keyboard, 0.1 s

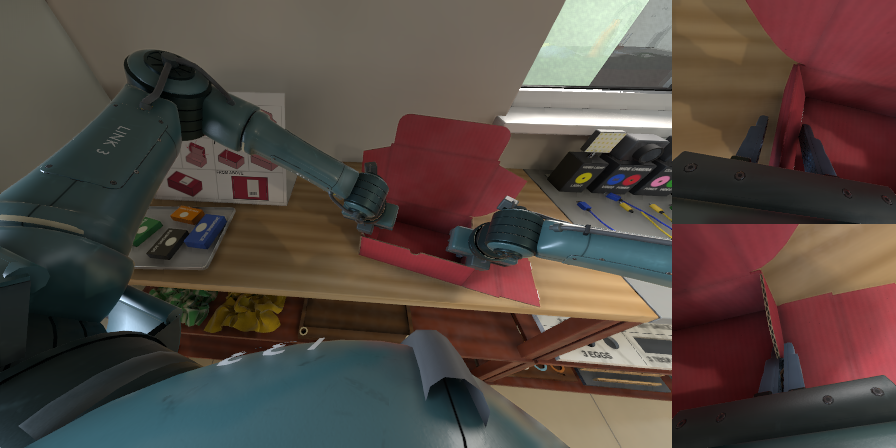R 303 429 322, 18 86 47, 93 0 -36, 3. L 93 408 407, 20 83 53, 93 0 -36, 41. Base. Head 21 46. Camera 448, 0 72 70, 100 0 0

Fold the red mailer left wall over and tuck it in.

R> x3 L> d1 f5 x1
